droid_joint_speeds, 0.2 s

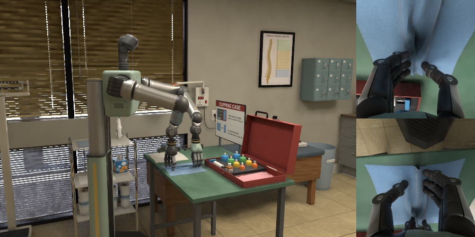R joints 76 4 -118 101 -63 -18 71, 346 18 23, -1 1 -100, -42 91 1, 31, tips 0 -25 145, 23 24 146, 0 23 146, -23 23 147. L joints 81 16 -119 85 -57 -6 93, 505 88 22, 1 -1 -100, -41 91 -1, 21, tips 0 21 144, 23 -19 147, 0 -18 146, -23 -18 146. Torso joints 840. Base. Camera 464 -1827 631, -4 99 -15, 100 4 0

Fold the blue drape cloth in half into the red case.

[0.00, -0.05, 0.00, -0.02, -0.04, 0.00, 0.03, 0.68, 0.000, -0.008, 0.000, 0.000, 0.007, 0.000, 0.000, 0.008, 0.000, 0.000, 0.016, 0.000, 0.00, 0.03, 0.00, 0.04, 0.00, -0.02, 0.00, 0.70, 0.000, 0.030, 0.000, 0.000, -0.033, 0.000, 0.000, -0.037, 0.000, 0.000, -0.036, 0.000, 0.000, 0.000, 0.000, 0.00]
